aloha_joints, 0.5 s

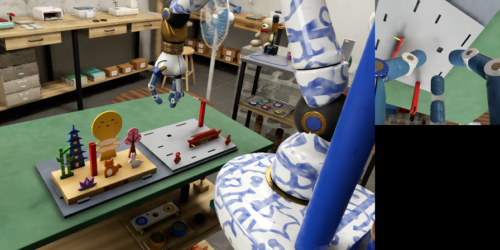R joints -12 22 -4 107 1 49 7, 497 69 958, 4 0 -100, 100 1 4, 31, tips 0 -24 147, 21 12 146, -20 12 147. Torso joints 525. Base. Camera -202 575 1334, 67 -57 -47, -61 -79 9
[-0.213, 0.377, -0.065, 1.874, 0.025, 0.852, 0.126, 0.22, 0.000, -0.024, 0.147, 0.021, 0.012, 0.146, -0.020, 0.012, 0.147, 0.525, 0.000, 0.000, 0.000]

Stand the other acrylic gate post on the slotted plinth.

[0.035, 0.474, -0.102, 1.765, 0.061, 0.899, -0.175, 0.22, 0.000, -0.024, 0.146, 0.021, 0.012, 0.146, -0.021, 0.012, 0.147, 0.525, 0.000, 0.000, 0.000]
